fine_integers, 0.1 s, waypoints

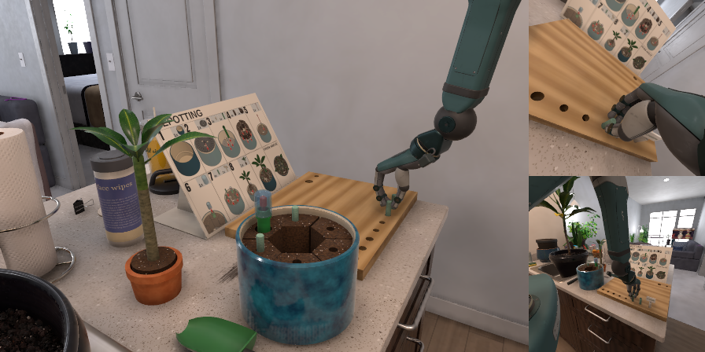R 488 109 970, 0 0 -100, 98 21 0, 8, tips 15 35 124, 24 58 125, 6 56 125. Base. Camera -84 759 1358, 82 -45 -36, -49 -87 -3
48783,10861,97045,19695,24450,28,782,1544,3454,12437,2376,5832,12523,628,5639,12549,0,0,0

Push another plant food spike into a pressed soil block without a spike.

48779,10859,97049,19657,24494,49,374,1539,3741,12434,2376,5733,12523,628,5439,12449,-3,1,4
